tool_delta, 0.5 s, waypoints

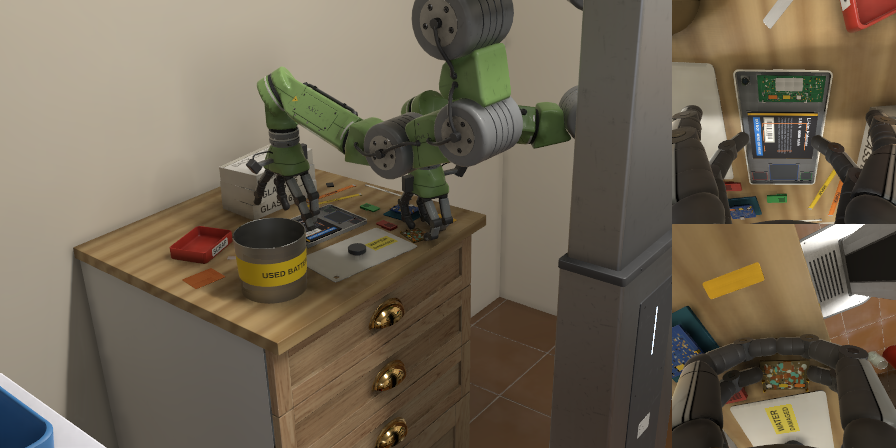R 144 734 1543, 0 100 0, 44 0 -90, 0, tips 18 -12 125, 18 0 125, -18 31 130, -18 -31 131. L -132 677 1554, -1 100 0, -64 -1 77, 126, tips 19 90 138, 18 -90 139, -18 -48 149, -18 40 146. Base. Camera 1628, -2 41 91, 100 6 0

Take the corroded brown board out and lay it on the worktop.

R500501499t501510494i500485486m500469483r500531482 L502500501i500500500m500500500r500500500 B500500500
